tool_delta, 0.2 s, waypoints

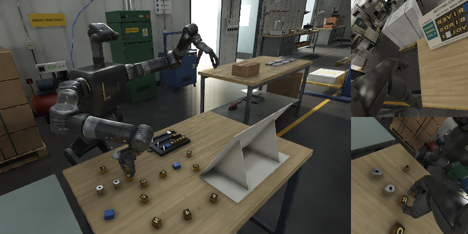R -218 566 688, 0 100 0, -75 0 66, 20, tips 15 22 124, 15 70 126, 6 44 74, -10 40 66, -21 39 59. L 171 256 1258, 0 100 0, -88 0 48, 96, tips 15 12 123, 21 -106 124, 4 -106 125, -13 -107 122, -28 -104 102. Base. Camera 612, -2 42 91, 100 4 0

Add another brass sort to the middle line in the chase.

R499500515500500500493t500504500i500493499m500500499r500500500l500500500 L500500500500500499500 B501500500
